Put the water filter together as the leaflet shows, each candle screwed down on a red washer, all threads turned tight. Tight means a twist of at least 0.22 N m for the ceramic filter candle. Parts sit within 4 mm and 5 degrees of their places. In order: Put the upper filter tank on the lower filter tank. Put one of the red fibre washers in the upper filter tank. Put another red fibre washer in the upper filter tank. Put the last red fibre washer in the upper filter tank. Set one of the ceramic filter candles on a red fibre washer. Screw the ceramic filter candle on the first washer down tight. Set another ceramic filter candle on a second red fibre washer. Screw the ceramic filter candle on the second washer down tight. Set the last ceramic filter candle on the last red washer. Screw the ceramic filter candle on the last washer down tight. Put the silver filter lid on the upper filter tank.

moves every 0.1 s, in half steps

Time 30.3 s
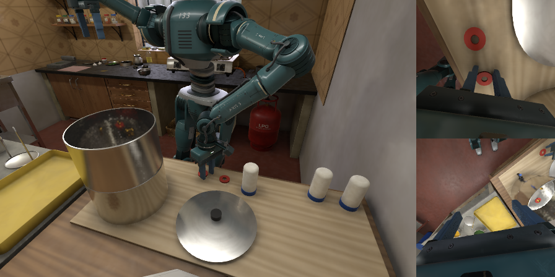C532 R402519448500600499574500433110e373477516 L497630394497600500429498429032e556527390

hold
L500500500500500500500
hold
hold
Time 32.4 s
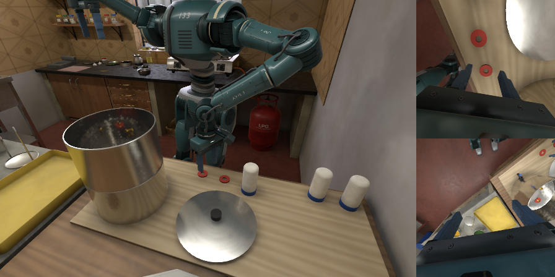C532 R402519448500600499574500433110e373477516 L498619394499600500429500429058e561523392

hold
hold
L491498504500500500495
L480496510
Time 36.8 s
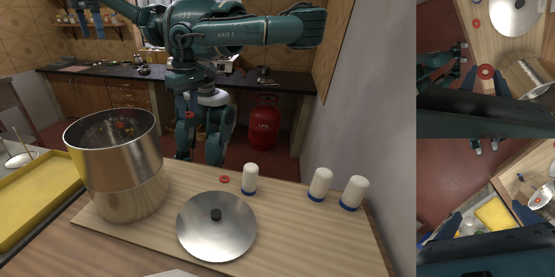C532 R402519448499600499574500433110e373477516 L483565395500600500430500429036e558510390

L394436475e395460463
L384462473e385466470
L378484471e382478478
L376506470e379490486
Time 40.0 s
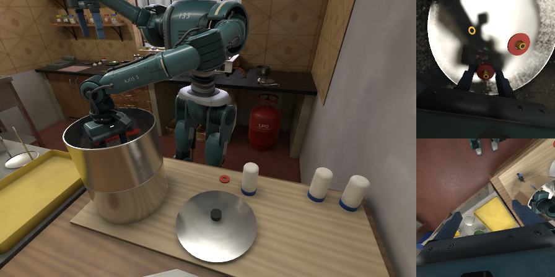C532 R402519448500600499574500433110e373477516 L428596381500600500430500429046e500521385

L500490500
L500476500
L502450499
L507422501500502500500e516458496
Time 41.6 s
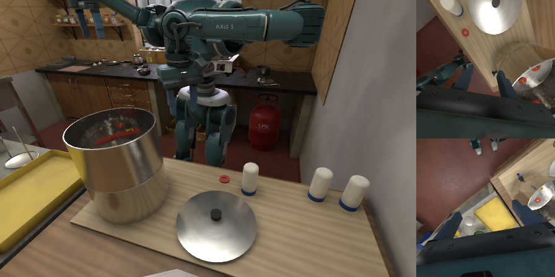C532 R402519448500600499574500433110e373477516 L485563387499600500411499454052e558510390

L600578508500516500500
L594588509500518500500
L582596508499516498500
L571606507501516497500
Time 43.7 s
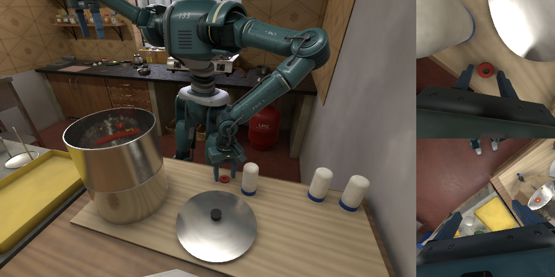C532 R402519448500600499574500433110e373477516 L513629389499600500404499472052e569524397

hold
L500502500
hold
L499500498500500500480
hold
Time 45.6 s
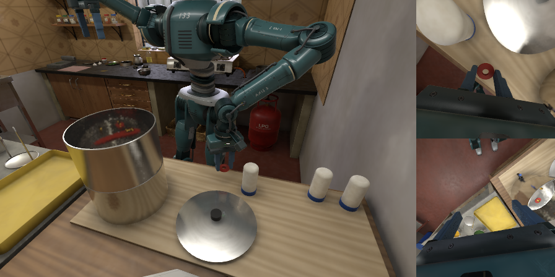C532 R402519448500600499574500433110e373477516 L511614389499600500403499476036e574521401

L468382494502528499500
L455382491502538499500
L445384489502546499500
L436388487500552500500
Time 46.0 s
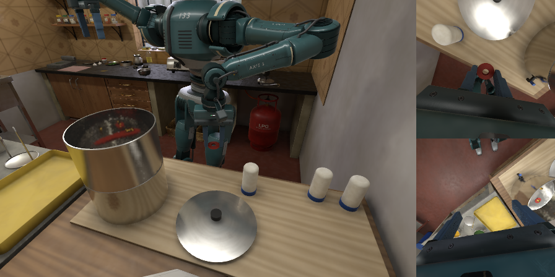C532 R402519448500600499574500433110e373477516 L502588387499600500400499506036e575518402

Re500500500 L428394486500552500500e450482458
L418398483502552499500
L412404481500552500500
L406416482500552500500
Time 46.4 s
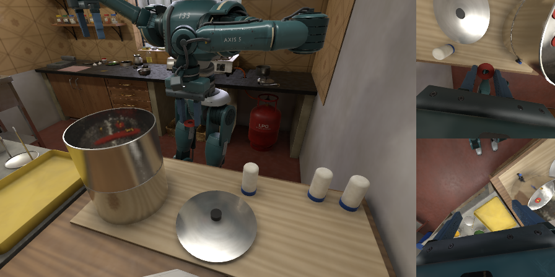C532 R402519448499600499574500433110e373477516 L485567383499600500410499544036e562514392

L401424480500550500500
L391438478500550500500e392462462
L388456477498548501500
L395482478498542501500
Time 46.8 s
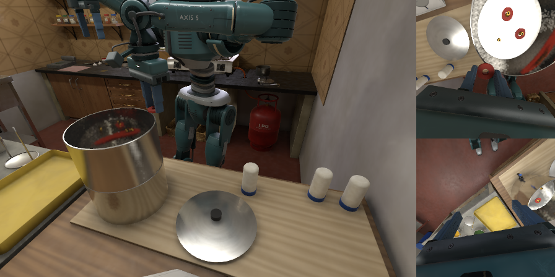C532 R402519448499600499574500433110e373477516 L462555379500600500432500574036e539506384

L411512482498534501500
L432548485499526503500
L452574488499518503500
L473596491500510500500
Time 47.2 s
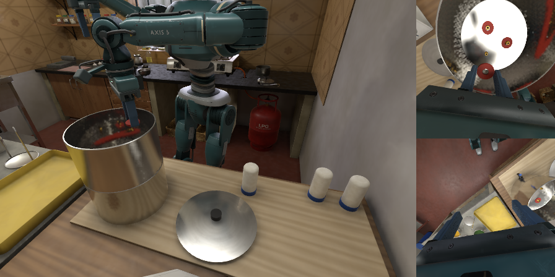C532 R402519448499600499574500433110e373477516 L448566376500600501446499584036e523509382

L489600496500506500500e483536497
L497582499
L502550499
L503524501
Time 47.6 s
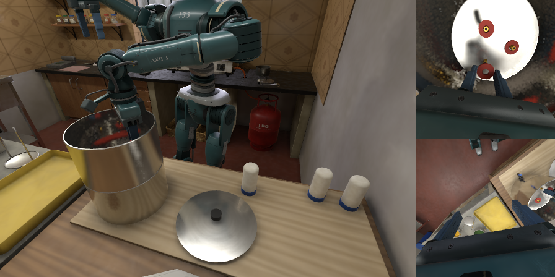C532 R402519448500600499574500433110e373477516 L447580376500600501448499585036e521516381

hold
hold
hold
L502516499
L502532499
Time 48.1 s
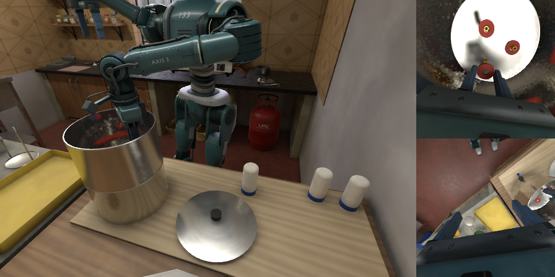C532 R402519448500600499574500433110e373477516 L447582376499600501448499585036e521517381

L500546500
L500548500
L500542500498500501500
L500532500
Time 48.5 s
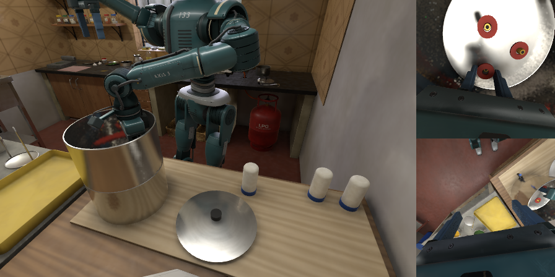C532 R402519448500600499574500433110e373477516 L447592376500600501448499585036e520521382

L500524500
L500520500
L500514500
hold
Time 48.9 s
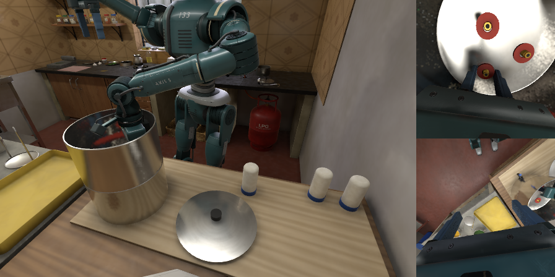C532 R402519448500600499574500433110e373477516 L447596376499600500448499585036e520523382

hold
hold
L500498500500500500510
hold
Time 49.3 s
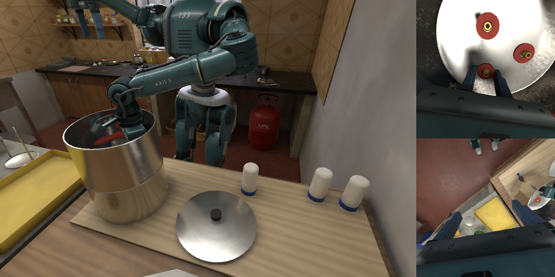C532 R402519448500600499574500433110e373477516 L447596376499600500448499585040e520523382

hold
hold
L500492500
L500478500e499484498
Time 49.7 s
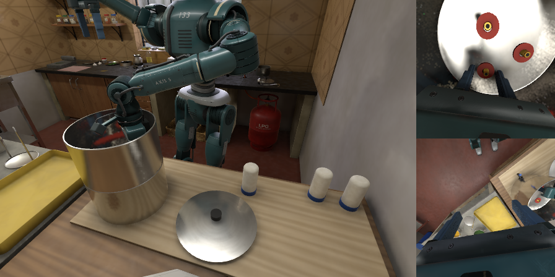C532 R402519448500600499574500433110e373477516 L447595376499600500448499585046e520523382

L499450498
L500418500
L500394500502496499500
L504380500502490499500
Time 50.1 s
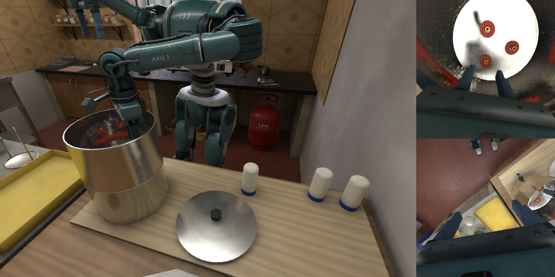C532 R402519448500600499574500433110e373477516 L447576375499600500446499584046e522516381

L513380500500476500500e517446503
L530388501500456500500e527448505
L549410500502440499500e546464506
L564438499502430499500e560480508
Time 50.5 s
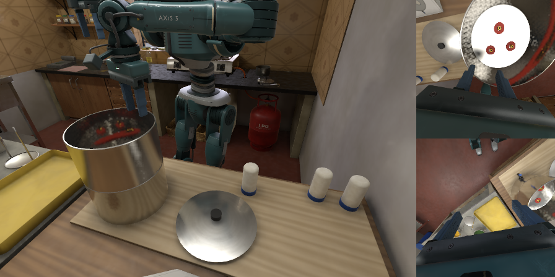C532 R402519448500600499574500433110e373477516 L455554376499600500420499560046e529506382

L582468499502420499524e575492512
L597496501502412499500e591508517
L603520500501408497500e597518523
L605538499501406497500e596522531
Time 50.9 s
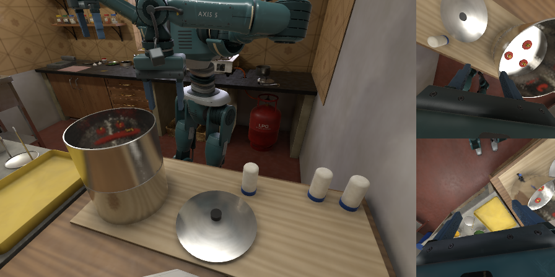C532 R402519448500600499574500433110e373477516 L476554376499600500400499499069e547507386

L598548500500406500500
L597556501500404500500
L594562500502404499500
L591564499502404499500
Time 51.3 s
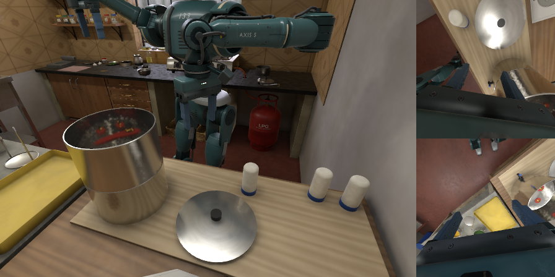C532 R402519448500600499574500433110e373477516 L496567376499600500426499433070e567514396

L588566501502406499500
L586568502500406500500
L588574501499408498500
L589576500500412500500
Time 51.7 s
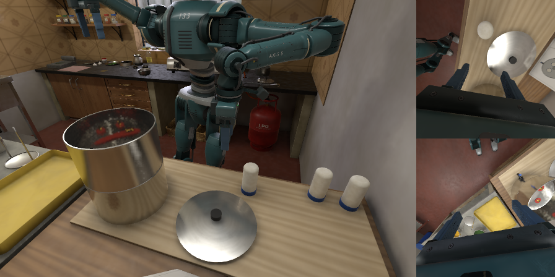C532 R402519448500600499574500433110e373477516 L515582376499600500486500401070e581518408

L585576500500428500500
Re499500498 L579574501500450500500e532508547
L564562502500472500500
L544542498500486500500
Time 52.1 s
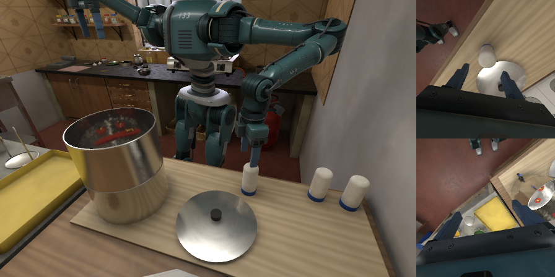C532 R402519448500600499574500433110e373477516 L530597376498600500520501402070e588519418

L524524499
L509510500
hold
hold
hold
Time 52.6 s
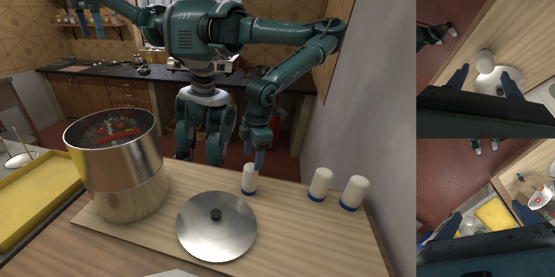C532 R402519448500600499574500433110e373477516 L532599376498600500521501402070e589519419

L500514500
L500532500
L500552500499502498500
L500564500
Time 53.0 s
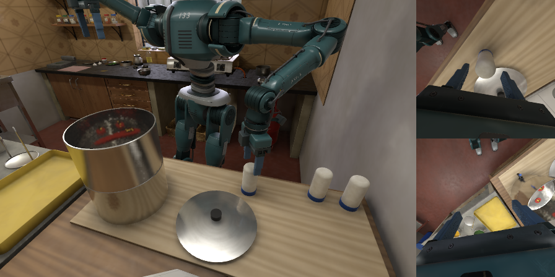C532 R402519448500600499574500433110e373477516 L532605376499600500520500402070e587519416

L501554502
L501536502
L500514500
hold
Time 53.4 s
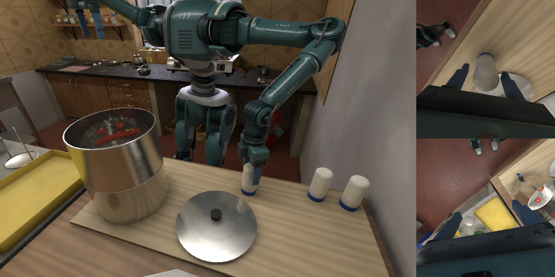C532 R402519448500600499574500433110e373477516 L532614376499600500520500402070e584519412

L500500500
L500500500500500500466
hold
hold
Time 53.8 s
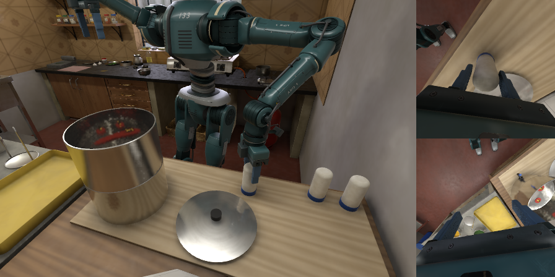C532 R402519448500600499574500433110e373477516 L532614376499600500520500402052e584519412

hold
hold
hold
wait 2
L500486500
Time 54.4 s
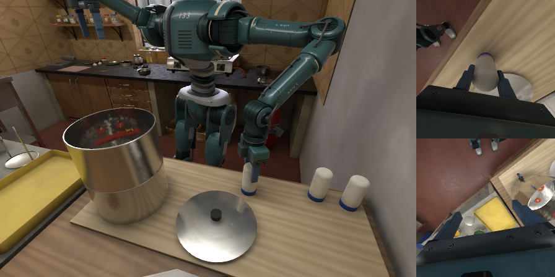C532 R402519448500600499574500433110e373477516 L532614376499600500520500402047e584519412

L499466498
L497436499500496500500
L493410499500490500500e521506534
L483392497500474500500
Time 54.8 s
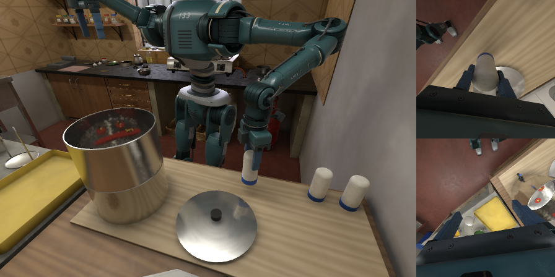C532 R402519448500600499574500433110e373477516 L531598376499600500526500403047e588519418

L473384495500458500500
L462386495500440500500
L449390492500422500500
L437398491500412500500
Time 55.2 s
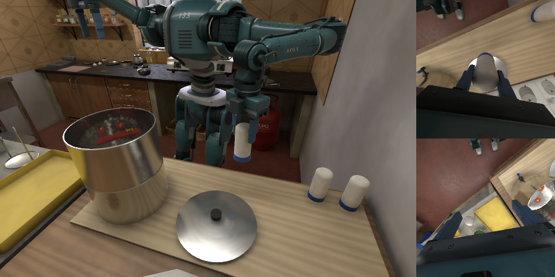C532 R402519448500600499574500433110e373477516 L523574375500600499568500427047e587519416

L428404489501408502500
L416412488501408502500
L409420487500408500500
L402430486500406500500
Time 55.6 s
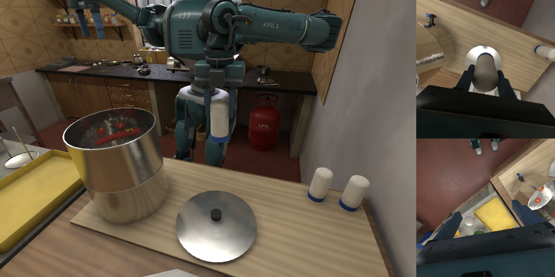C532 R402519448499600499574500433110e373477516 L505556372500600500599500486047e575515402

L397438486500406500500e415464437
L394446485500408500500e410458444
L392450485498406501500e403456452
L388460486498406501500
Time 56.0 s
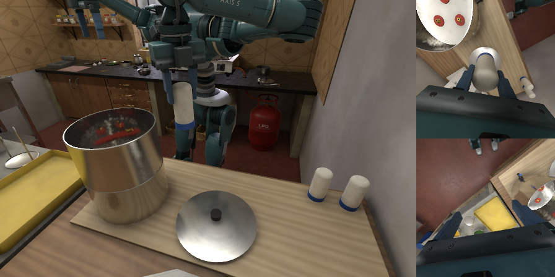C532 R402519448499600499574500433110e373477516 L482544369501600501585499553047e555507389

L386466485498406501500
L385474484499406503500
L385480484499410503500
L382488483498420501500
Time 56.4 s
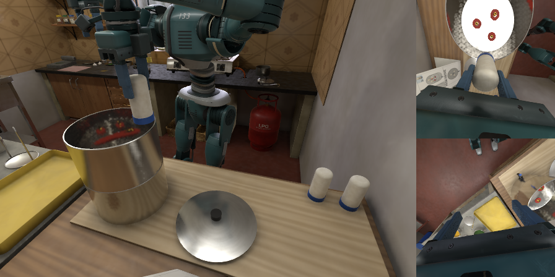C532 R402519448499600499574500433110e373477516 L457539365500600501533499595047e531500384

L380496484498432501500e383480502
L390506485498452501500e389486510
L406514486498470501500e405496516
L438522488498486501500
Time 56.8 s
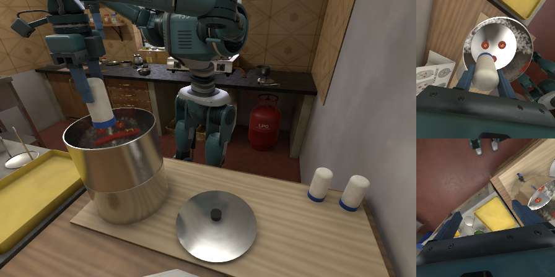C532 R401519448500600499574500433110e373477516 L434540363500600501502499600047e507498386

L467522492
L488514495
L497504499499500503500
hold
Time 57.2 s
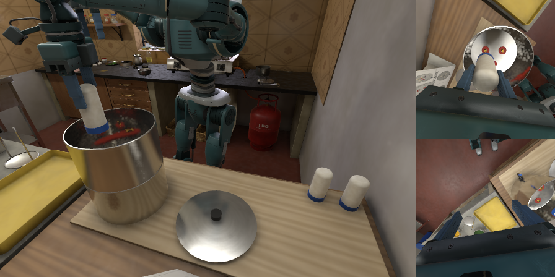C532 R402519448500600499574500433110e373477516 L432543362499600500501500600047e502499386

hold
L502512499
L502528499
L500552500
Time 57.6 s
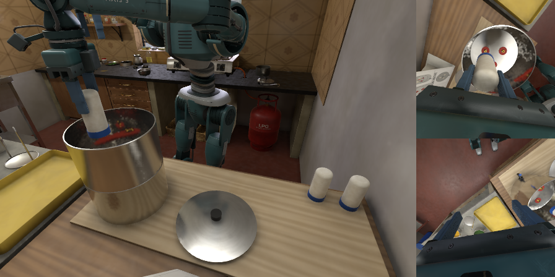C532 R402519448500600499574500433110e373477516 L432547362499600500501500600047e503500386

L499572498
L500584500
L500586500
L500582500e505532497
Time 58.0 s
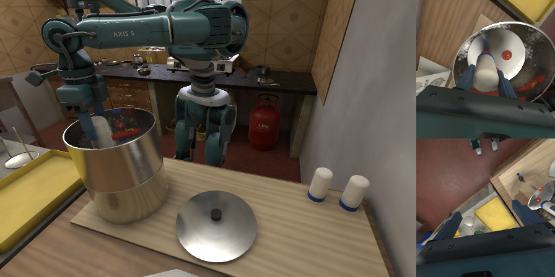C532 R402519448500600499574500433110e373477516 L432565362499600500501500600047e504509384

L501574502e499524498
L501552502e502520499
L500532500
L502520499
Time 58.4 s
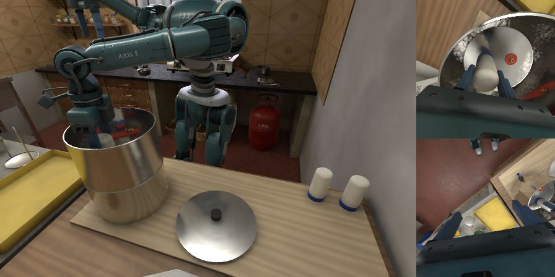C532 R402519448500600499574500433110e373477516 L432576362499600500501500600047e504513384

L500516500
hold
hold
hold
L501504502500540500500
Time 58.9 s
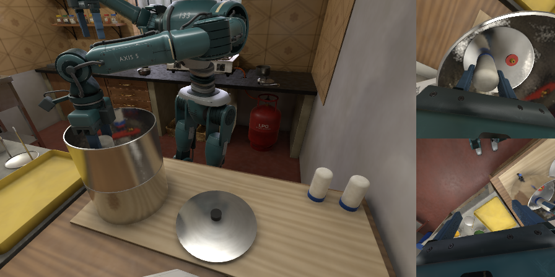C532 R402519448500600499574500433110e373477516 L432577362499600500501500600047e503514384

L501504502500580500500
L501504502500604500500e500500500
L501506502499614498500
L503506501499622498500
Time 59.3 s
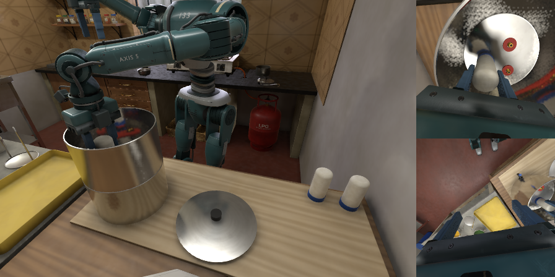C532 R402519448500600499574500433110e373477516 L432577362499600501565500576047e503515384

L503506501499620498500
L502506499499620498500e498504501
L502506499499622498500
L502506499499622498500
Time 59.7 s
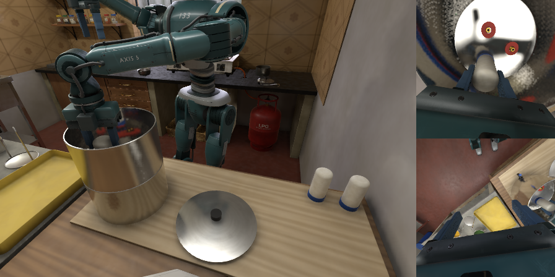C532 R402519448500600499574500433110e373477516 L432577362499600501600501497047e504516384

L502504499499622498500e500502500
L501504497497622499500
L501504497497620499500e499500498
L501504497497620499500
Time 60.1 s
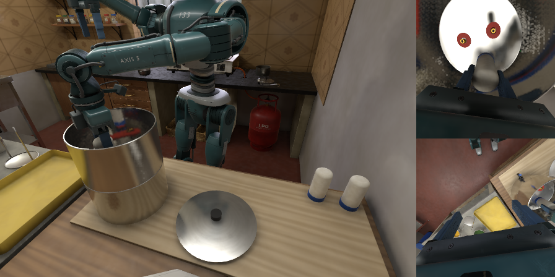C532 R402519448499600499574500433110e373477516 L432577362499600501560501420047e504516384

L499504498497622499500
L499504498497620499500e499500498
L499504498497618499500
L499504498497620499500
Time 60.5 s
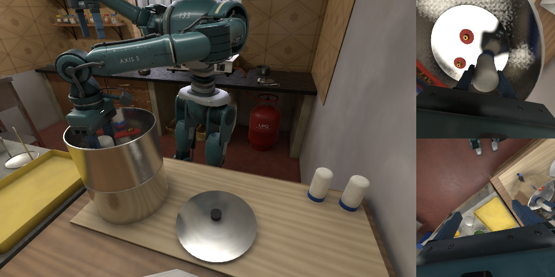C532 R402519448500600499574500433110e373477516 L432577362500600501476501403047e504517384

L497504499497622499500e500500500
L497504499497620499500
L497504499498620501500
L497504499498622501500e504498498
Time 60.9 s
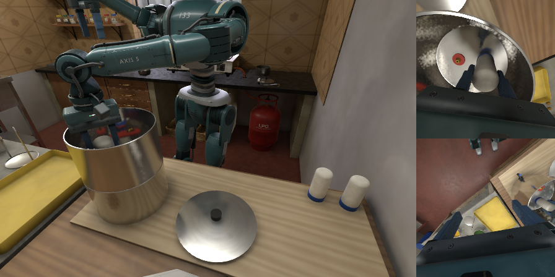C532 R402519448500600499574500433110e373477516 L432577361500600500409500458047e503517384

L498504501498622501500
L496504502498620501500
L496504502498618501500
L498504501498610501500e499502498
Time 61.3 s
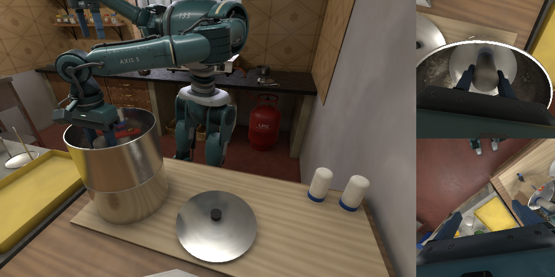C532 R402519448500600499574500433110e373477516 L432577361499600500410499544047e504518384

L499504503500598500500
L499504503500574500500
L499504503500550500500
L499504503500528500500
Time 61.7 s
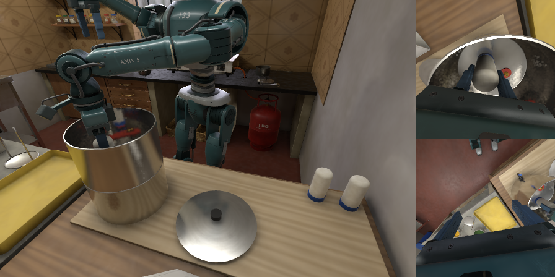C532 R402519448500600499574500433110e373477516 L432577362499600500448499586047e504518384

L501506502500514500510
L500506500500506500509
L500504500
hold
